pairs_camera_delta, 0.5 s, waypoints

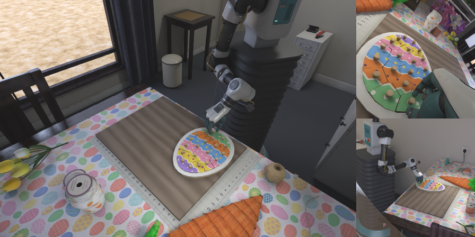R 166 57 940, -3 75 67, -88 29 -37, 12, tips 15 27 125, 16 65 126, 6 44 72, -10 41 63, -21 40 57. Base. Camera 723, 0 -74 -67

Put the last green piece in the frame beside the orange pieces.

position x=+0 y=-22 z=-13 rotation rx=+0.0 ry=-0.3 rz=-0.8 grip=+7 thumb thumb_x=+0 thumb_y=-8 thumb_z=+0 index index_x=+0 index_y=+10 index_z=+0 middle middle_x=+0 middle_y=-1 middle_z=+2 ring ring_x=+0 ring_y=+0 ring_z=+3 little little_x=+0 little_y=-1 little_z=+2 | base forward=+1 left=+1 turn_left=+0.0
